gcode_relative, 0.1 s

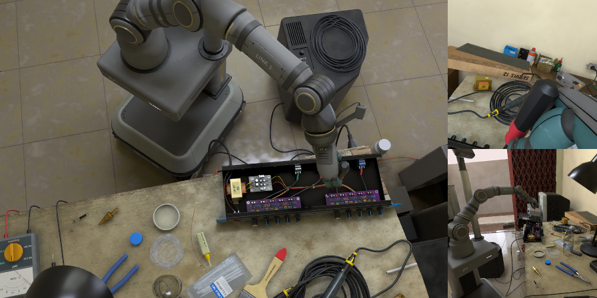R 141 636 913, -19 41 -89, 91 41 0, 5, tips 8 27 105, 17 52 105, 6 37 63. Camera 464 552 1806, -25 -17 -95, -56 83 0

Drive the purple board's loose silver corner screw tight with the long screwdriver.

G91 G1 X0.0 Y0.0 Z0.0 A0.0 B0.0 C0.0 S0.0
